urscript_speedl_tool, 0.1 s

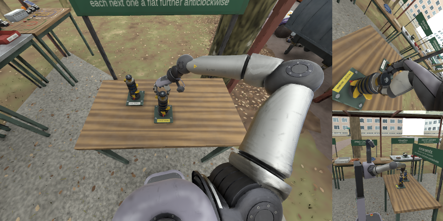R -21 436 391, 2 100 0, -98 2 20, 29, tips 13 17 104, 21 58 106, 5 59 105, -8 36 47. Base. Head -11 57. Camera 627, 0 83 55, 100 0 0

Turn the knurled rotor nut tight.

speedl(in_tool([0.000, 0.000, 0.000, 0.00, -0.01, 0.06]), a=5)
rq_move(208)
set_thumb([0.000, 0.000, 0.000])
set_index([0.000, 0.000, 0.000])
set_middle([0.000, 0.000, 0.000])
set_ring([0.000, 0.000, 0.000])
set_base([0.000, 0.000, 0.00])
set_head([0.00, 0.00])
